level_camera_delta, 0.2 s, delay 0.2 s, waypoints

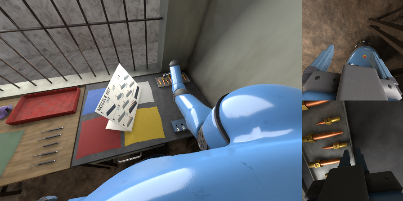R 233 691 705, 24 97 12, 25 6 -97, 18. L -562 778 -165, 0 100 0, 35 0 94, 94. Base. Head -25 54. Camera 1563, 0 81 58, 100 0 0

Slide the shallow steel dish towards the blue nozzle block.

R504514502499499500500 L500500499 B500500500
